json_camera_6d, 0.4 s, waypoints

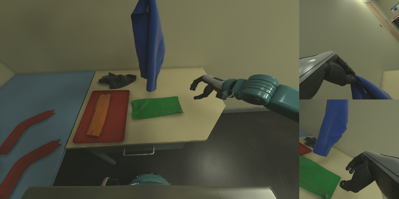R 211 -32 512, -37 46 81, -10 -89 45, 34, tips 15 22 124, 21 71 125, 4 71 126. L -3 -342 321, 32 25 91, -57 82 -3, 0, tips 14 -37 126, 21 -50 126, 3 -51 126. Base. Head 0 52. Camera 1361, 0 -62 -78
{"right": {"position": [0.211, -0.032, 0.512], "rotation": [-0.923, -0.088, -0.374, -0.100, -0.886, 0.453], "gripper": 0.034, "thumb": [0.015, 0.022, 0.124], "index": [0.021, 0.071, 0.125], "middle": [0.004, 0.071, 0.126]}, "left": {"position": [-0.003, -0.342, 0.321], "rotation": [0.756, 0.513, -0.407, -0.571, 0.821, -0.025], "gripper": 0.000, "thumb": [0.014, -0.037, 0.126], "index": [0.021, -0.050, 0.126], "middle": [0.003, -0.051, 0.126]}, "base": [0.000, 0.000, 0.000], "head": [0.001, 0.900]}

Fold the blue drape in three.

{"right": {"position": [0.221, -0.068, 0.489], "rotation": [-0.844, -0.253, -0.473, -0.018, -0.868, 0.496], "gripper": 0.034, "thumb": [0.015, 0.022, 0.124], "index": [0.021, 0.072, 0.125], "middle": [0.004, 0.071, 0.126]}, "left": {"position": [-0.006, -0.330, 0.311], "rotation": [0.611, 0.620, -0.492, -0.697, 0.716, 0.036], "gripper": 0.000, "thumb": [0.019, -0.069, 0.112], "index": [0.019, -0.031, 0.117], "middle": [0.005, -0.042, 0.120]}, "base": [0.000, 0.000, -0.001], "head": [0.001, 0.886]}
